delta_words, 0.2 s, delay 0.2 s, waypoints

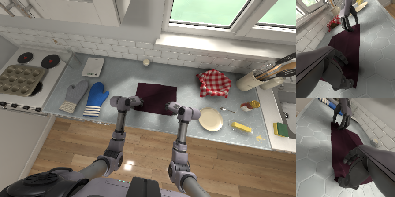R 179 785 194, -1 100 2, -74 -2 67, 49, tips 15 16 123, 23 77 125, 5 83 125, -14 79 122, -35 80 109. L -90 785 237, 2 100 1, -92 2 -40, 50, tips 15 -16 124, 23 -79 125, 5 -82 125, -14 -79 121, -35 -79 109. Base. Camera 798, 0 93 36, 100 0 0

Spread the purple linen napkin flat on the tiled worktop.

R right 7 down 3 near 10 tipnear 1 tipleft 1 close 25t501515499i499492499m500493499r501491500l502491500 L left 9 down 3 near 7 tipnear 1 open 4t501504500i500499500m500502500r500498500l500498500 B500500500
